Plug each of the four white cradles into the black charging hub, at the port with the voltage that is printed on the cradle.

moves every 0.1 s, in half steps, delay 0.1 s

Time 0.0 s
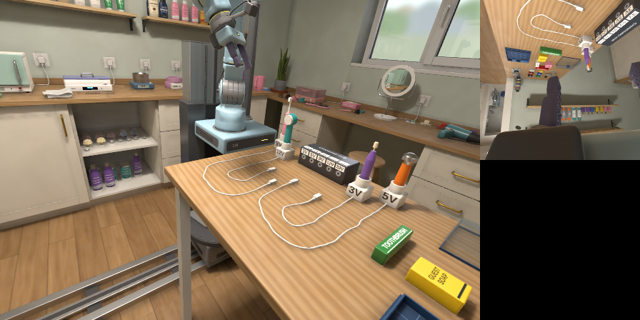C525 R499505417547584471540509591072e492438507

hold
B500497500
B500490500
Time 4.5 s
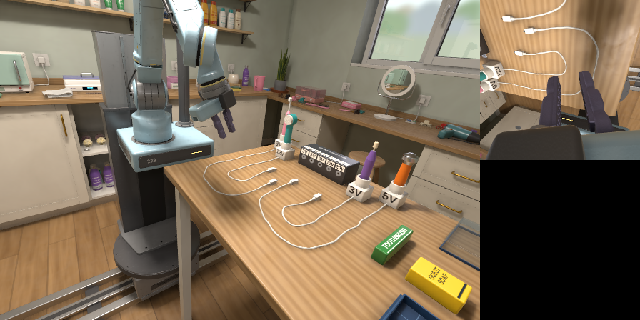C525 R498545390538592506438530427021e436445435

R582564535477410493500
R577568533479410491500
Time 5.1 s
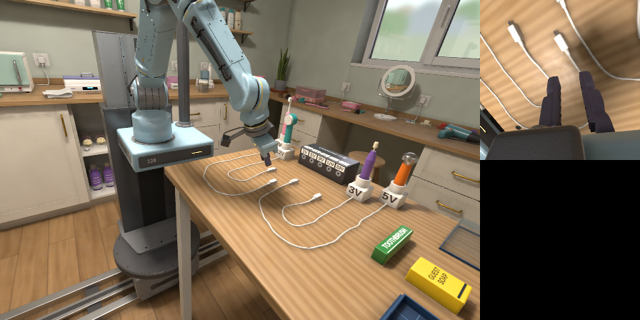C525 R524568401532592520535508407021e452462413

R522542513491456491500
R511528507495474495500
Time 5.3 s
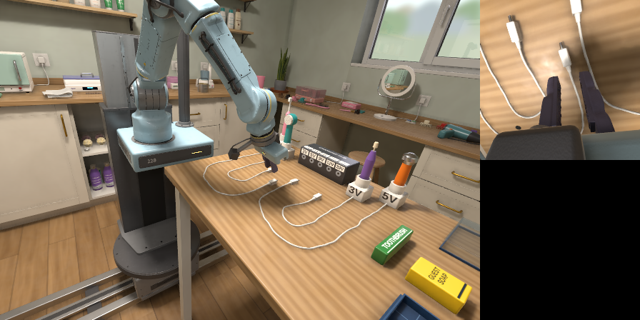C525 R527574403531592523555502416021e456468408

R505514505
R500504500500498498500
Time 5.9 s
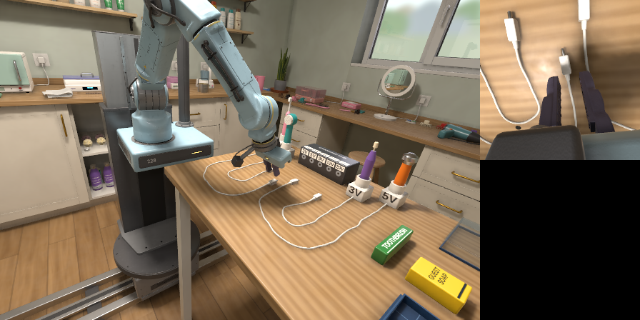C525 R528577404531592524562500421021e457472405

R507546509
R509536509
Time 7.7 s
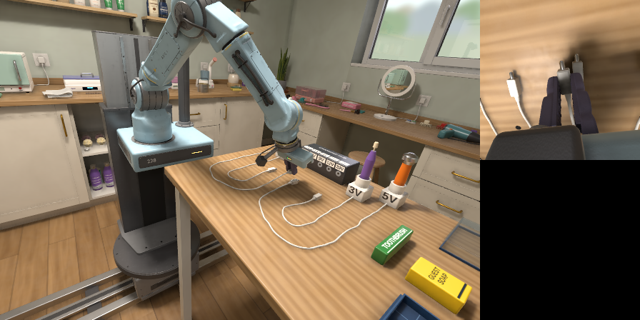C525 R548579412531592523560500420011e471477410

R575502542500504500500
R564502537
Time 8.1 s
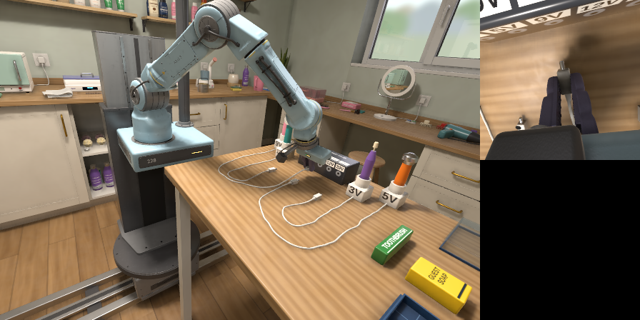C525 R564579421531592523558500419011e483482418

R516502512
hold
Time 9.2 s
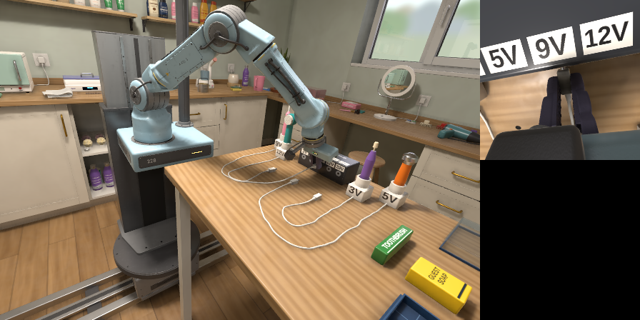C525 R570579425531592522557500418011e489484422

R524500515
hold
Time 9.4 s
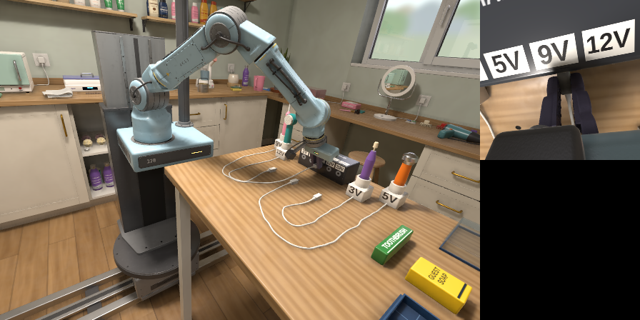C525 R571579426531593522557500418011e490485423

hold
R507500503
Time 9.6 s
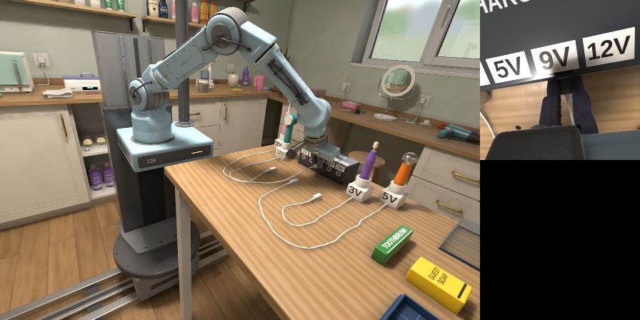C525 R571579426530593522558500418011e490485424

R500500498
R498500498502500498500
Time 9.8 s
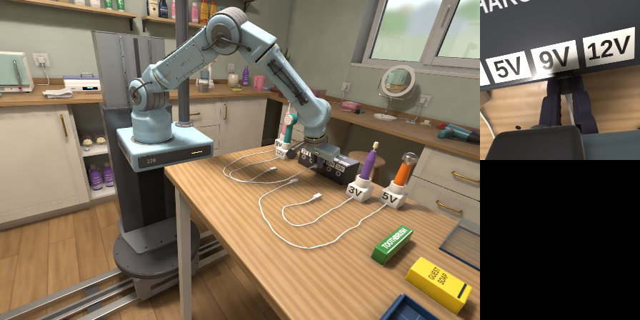C525 R571579426531593522558500418011e490485423

hold
hold
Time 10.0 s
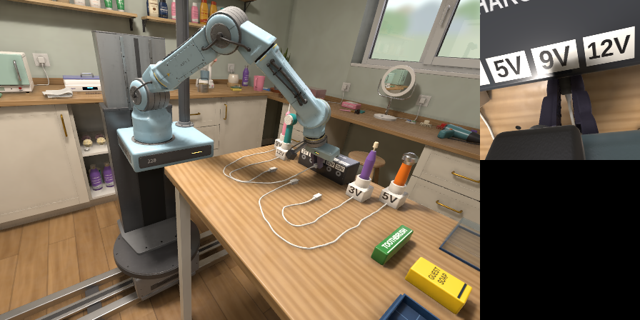C525 R571579426532592522558500418011e490485423

R500500500500500500510
hold
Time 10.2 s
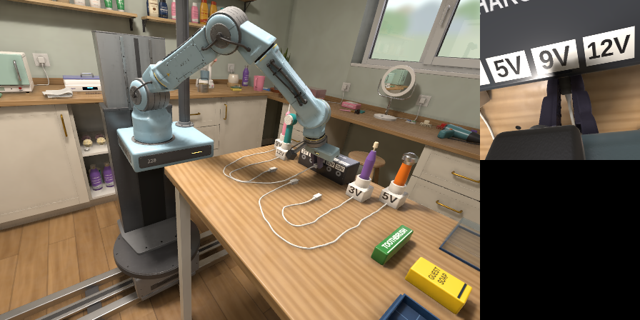C525 R571579426532592522558500418011e490485423

hold
hold
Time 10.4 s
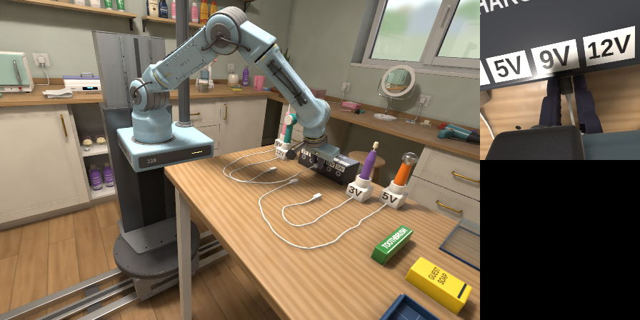C525 R571579427532592522558500418019e490485423

R495490497
R489474495
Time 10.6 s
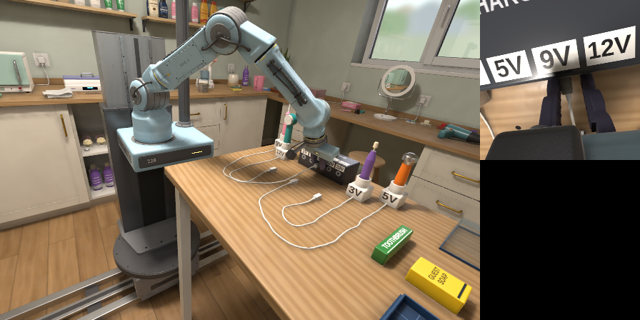C525 R571579427532592522558500418022e490485423

R478462487
R460460473
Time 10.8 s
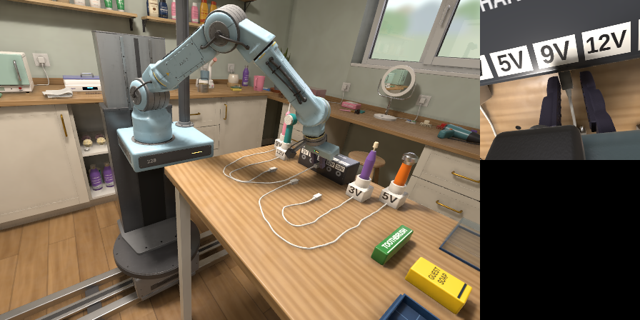C525 R570577426532592522557500418022e488483423

R441472456502502498500
R425486440502504498500
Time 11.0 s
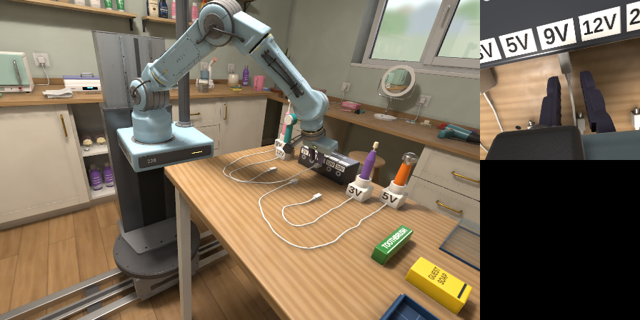C525 R566572423532592522558500418022e484479421

R420502437502504500500
R423518440502504500500
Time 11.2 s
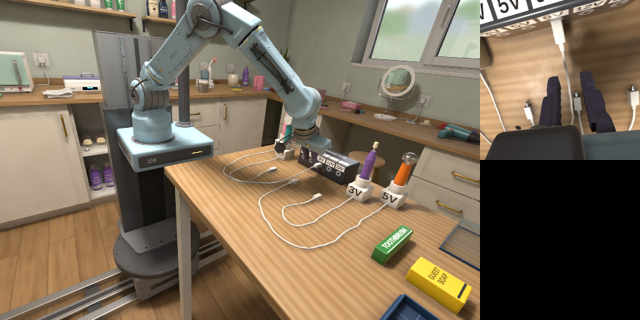C525 R558571417533592522556500417022e477475417

R441528456502504498500
R464534471
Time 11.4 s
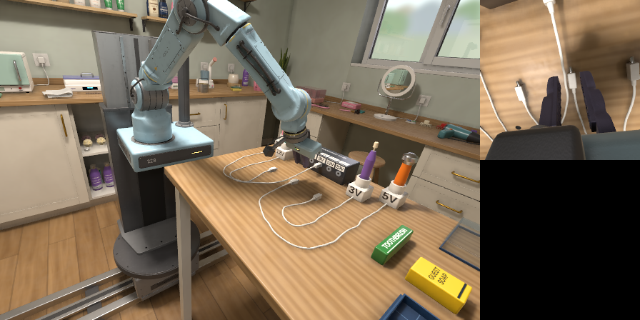C525 R549572411534592522555500416022e471474412

R486526488502502500500
R497512496
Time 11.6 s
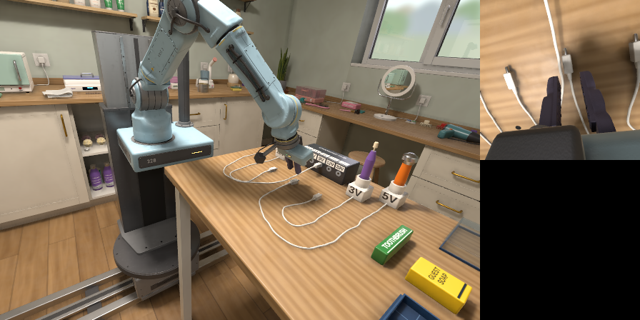C525 R545576407535591522554500416022e468476409

hold
hold
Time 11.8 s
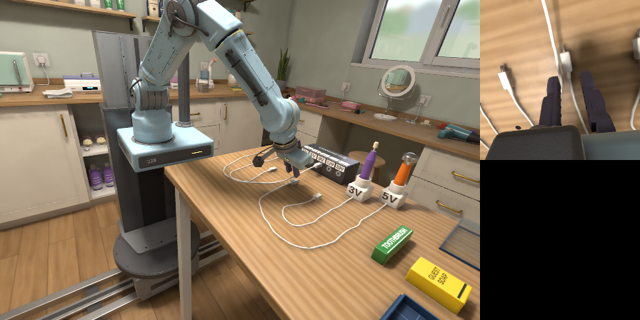C525 R544577407535591523553501415022e468476407

hold
R518510501498502500500
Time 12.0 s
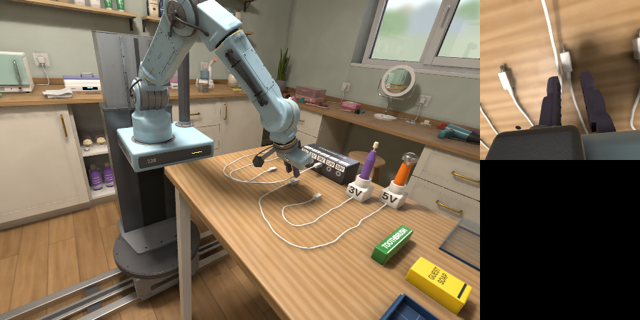C525 R544577407535591523553501415022e468476408

R537520505
R538526509
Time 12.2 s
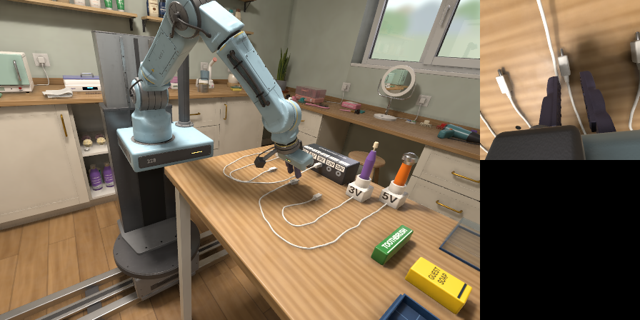C525 R547579407535591522553500415022e469477408

R525524507
R513518508
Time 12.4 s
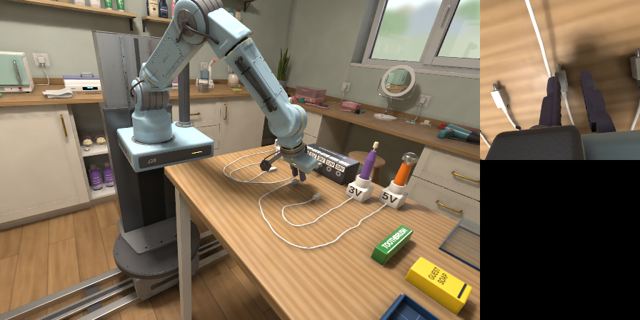C525 R551582408535591522553500415022e473480408

R503508510
R494502513500500498500
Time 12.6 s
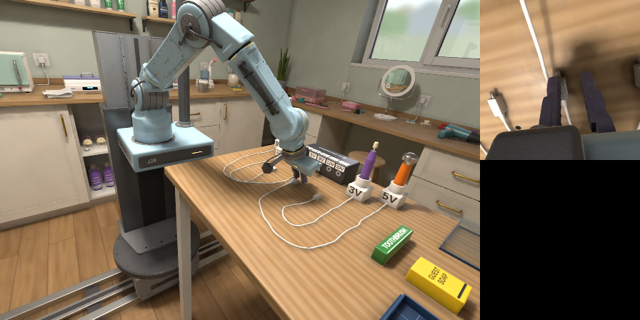C525 R552583409535591522553500415022e475482409

R490502514
R489506508
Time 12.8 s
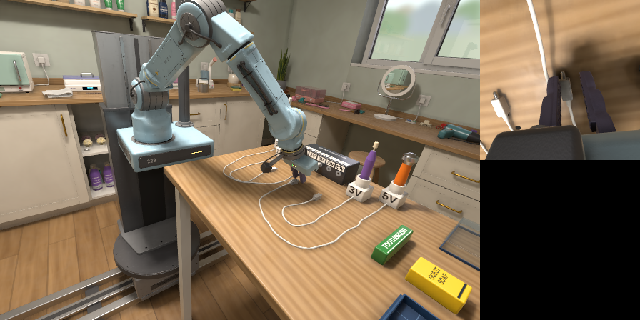C525 R551584410535591522553500415022e475482409

R488510498
R486514490
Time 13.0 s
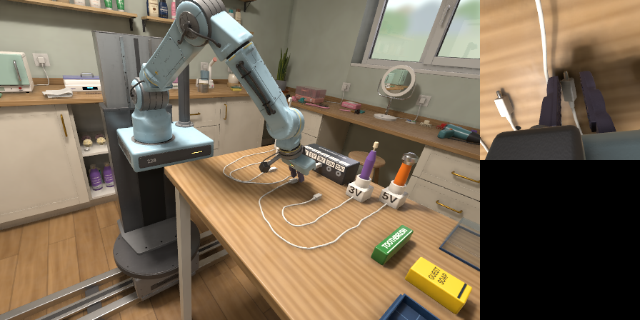C525 R550584411535591522553500415022e474481409

R490514487
R493510495
